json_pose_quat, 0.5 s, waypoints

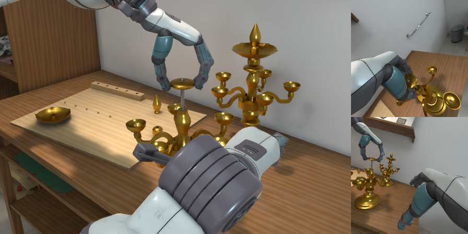R 603 -498 277, 29 43 -86, 88 23 41, 119, tips 21 -14 152, 30 130 154, 6 130 155. L 690 -171 335, 2 -3 -100, -94 34 -3, 52, tips 21 -21 153, 33 -93 155, 9 -94 154. Base. Camera 236 -939 664, 44 79 -42, 86 -50 -3
{"right": {"position": [0.603, -0.498, 0.277], "rotation": [0.008, -0.559, -0.785, -0.268], "gripper": 0.119, "thumb": [0.021, -0.014, 0.152], "index": [0.030, 0.130, 0.154], "middle": [0.006, 0.130, 0.155]}, "left": {"position": [0.690, -0.171, 0.335], "rotation": [0.001, -0.576, 0.817, -0.018], "gripper": 0.052, "thumb": [0.021, -0.021, 0.153], "index": [0.033, -0.093, 0.155], "middle": [0.009, -0.094, 0.154]}, "base": [0.000, 0.000, 0.000]}

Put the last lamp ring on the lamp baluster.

{"left": {"position": [0.690, -0.171, 0.327], "rotation": [0.000, -0.576, 0.817, -0.020], "gripper": 0.037, "thumb": [0.021, -0.026, 0.153], "index": [0.034, -0.092, 0.154], "middle": [0.009, -0.092, 0.154]}}
